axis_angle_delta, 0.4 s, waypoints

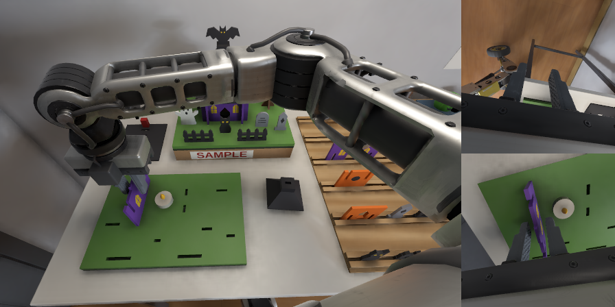R 375 96 78, 0 0 -100, -26 -97 0, 24. L 331 401 167, 0 0 -100, 97 -26 0, 34. Base. Head -17 50. Camera 114 -22 438, 61 -19 -77, -29 -96 0

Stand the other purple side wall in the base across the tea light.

right position: -0.3 -2.8 5.7; rotation: 0.04 -0.06 -1.00 1.5
